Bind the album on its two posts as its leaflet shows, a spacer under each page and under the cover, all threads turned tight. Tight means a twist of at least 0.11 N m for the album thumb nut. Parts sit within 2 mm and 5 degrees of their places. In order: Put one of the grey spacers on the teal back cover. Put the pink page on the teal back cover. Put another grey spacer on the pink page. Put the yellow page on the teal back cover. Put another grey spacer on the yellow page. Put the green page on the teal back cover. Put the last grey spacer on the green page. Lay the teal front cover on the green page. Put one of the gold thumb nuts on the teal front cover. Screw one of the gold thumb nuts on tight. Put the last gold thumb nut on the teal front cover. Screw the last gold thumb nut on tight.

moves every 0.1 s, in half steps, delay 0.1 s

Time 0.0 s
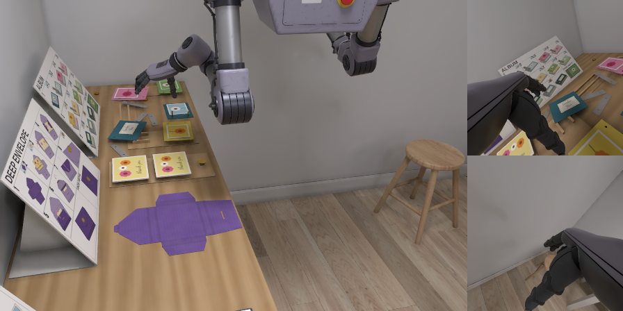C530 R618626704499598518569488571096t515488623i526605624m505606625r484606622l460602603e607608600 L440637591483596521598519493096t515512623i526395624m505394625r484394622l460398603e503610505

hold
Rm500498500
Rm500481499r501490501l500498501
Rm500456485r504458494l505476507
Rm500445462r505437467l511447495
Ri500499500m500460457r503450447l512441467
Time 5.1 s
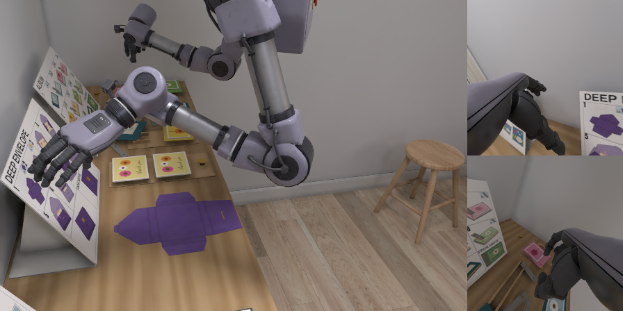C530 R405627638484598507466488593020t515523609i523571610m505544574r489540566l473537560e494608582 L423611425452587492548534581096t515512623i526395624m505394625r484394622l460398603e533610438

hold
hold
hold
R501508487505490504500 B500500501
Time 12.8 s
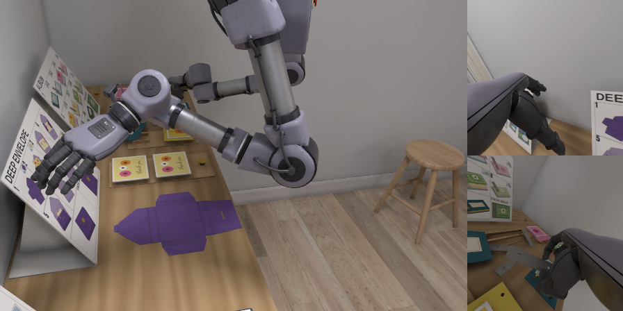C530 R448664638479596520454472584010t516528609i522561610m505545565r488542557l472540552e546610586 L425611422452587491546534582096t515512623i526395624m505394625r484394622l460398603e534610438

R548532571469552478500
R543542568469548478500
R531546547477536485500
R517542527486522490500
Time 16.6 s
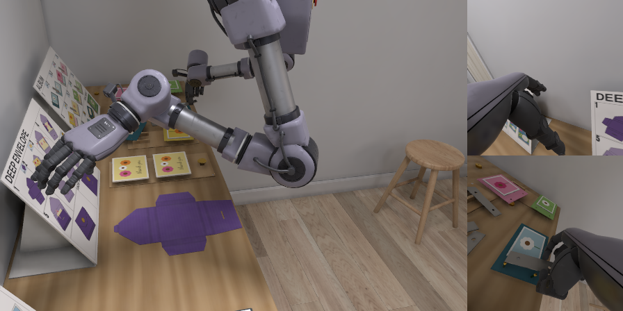C530 R462675653494599491487509599010t516528609i522561610m505545565r488542557l472540552e542605601 L425611422452587491546534582096t515512623i526395624m505394625r484394622l460398603e534610438

R502512503
hold
hold
R500500500
hold
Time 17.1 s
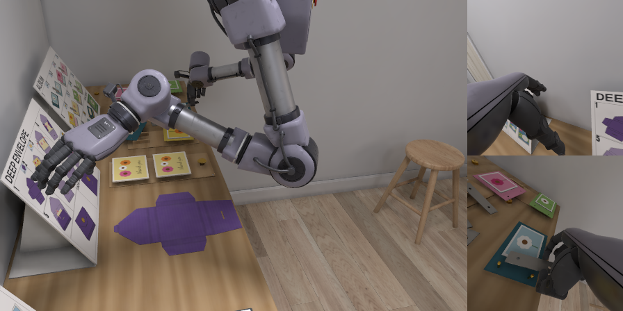C530 R462676654493599490487509599010t516528609i522561610m505545565r488542557l472540552e541606600 L425611422452587491546534582096t515512623i526395624m505394625r484394622l460398603e534610438

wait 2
R492504486500502517500
R483506473499502533500
R483510466498502536500
R483510473499500530500
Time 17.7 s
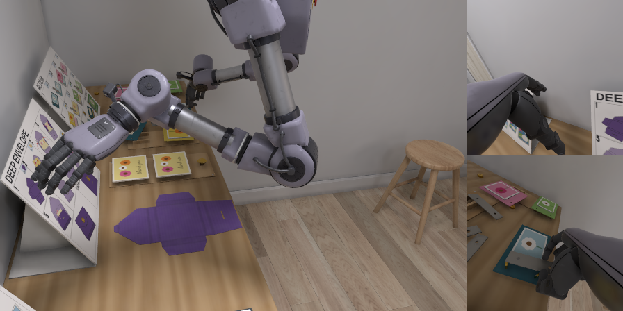C530 R459677650477597490487507599010t516528609i522561610m505545565r488542557l472540552e546606598 L425611422452587491546534582096t515512623i526395624m505394625r484394622l460398603e534610438

R488510484499500520500
R497508495
hold
R500504500
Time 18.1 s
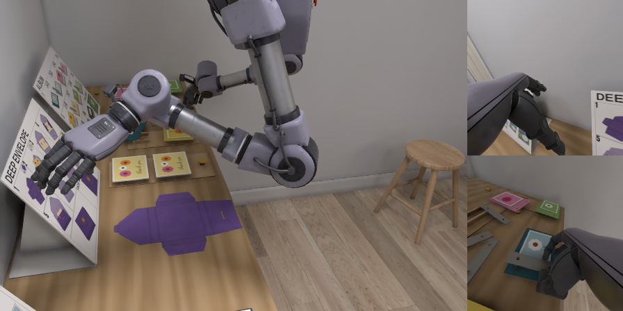C530 R457679648469594490486506599010t516528609i522561610m505545565r488542557l472540552e547606596 L425611422452587491546534582096t515512623i526395624m505394625r484394622l460398603e534610438

hold
R502504499
hold
R501504502
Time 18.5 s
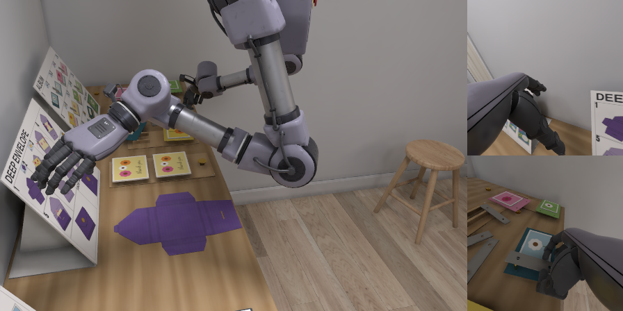C530 R457679648469594490486506599010t516528608i522561610m505545565r488542557l472540552e547606595 L425611422452587491546534582096t515512623i526395624m505394625r484394622l460398603e534610438

hold
R500504500
R500504497
hold
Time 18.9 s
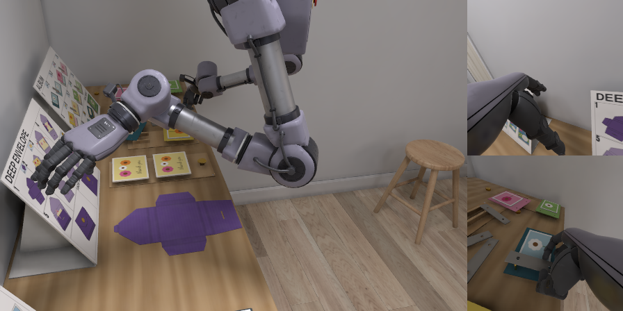C530 R457679648469594490486506599010t516528608i522561610m505545565r488542557l472540552e547606595 L425611422452587491546534582096t515512623i526395624m505394625r484394622l460398603e534610438

R502506499
R501506502
R501508502
R502508499
